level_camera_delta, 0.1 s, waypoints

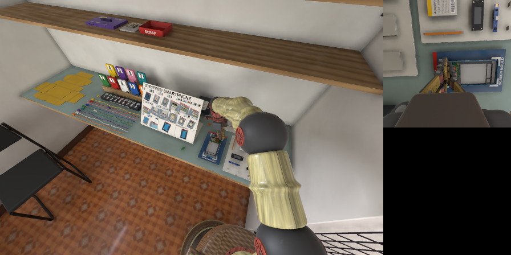R 191 775 514, 21 97 -9, -38 0 -92, 0. Camera 1613, 0 79 61, 100 0 0

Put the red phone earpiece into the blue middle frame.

R497497501500500500501
